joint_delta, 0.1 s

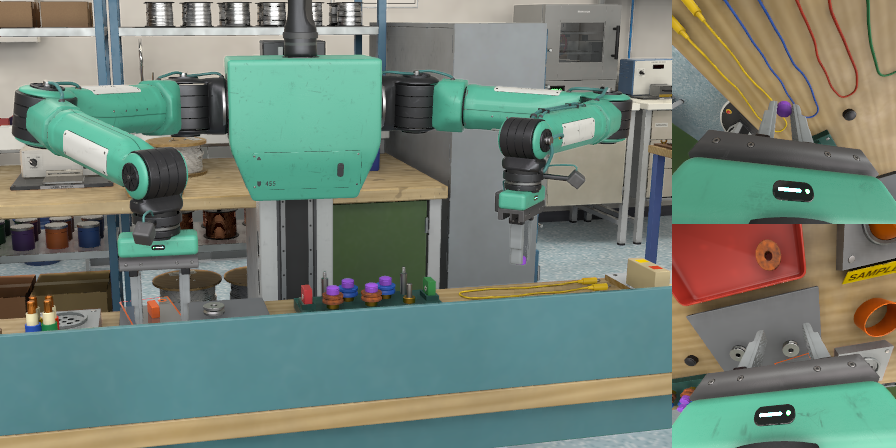R joints 94 38 -102 74 -84 81 -146, 714 -285 78, 1 0 -100, 3 -100 0, 54. L joints 85 64 -87 113 87 -89 99, 525 333 89, 1 0 -100, 77 -64 1, 21. Torso joints 639. Base. Camera 1965 -222 500, -96 15 -23, 16 99 0

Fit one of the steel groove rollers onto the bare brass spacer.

R502559496612485494544500 L500500500500500500500479 B500500500
